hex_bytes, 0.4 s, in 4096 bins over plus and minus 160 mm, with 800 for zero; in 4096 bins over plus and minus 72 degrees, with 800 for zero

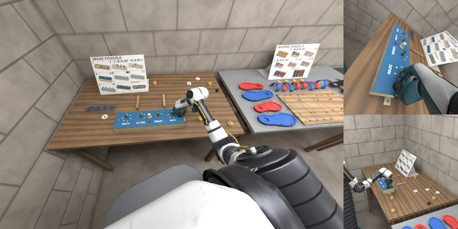R 55 633 491, 1 100 1, -98 0 21, 24, tips 16 27 125, 24 67 126, 6 65 126, -10 40 66, -21 39 60. Base. Head -25 52. Camera 704, 0 79 61, 100 0 0

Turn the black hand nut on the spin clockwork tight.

7FD809815805802992ED080589A7D07F87C27EA7FF7BA7E18017FE7E08028017E0800800800800800
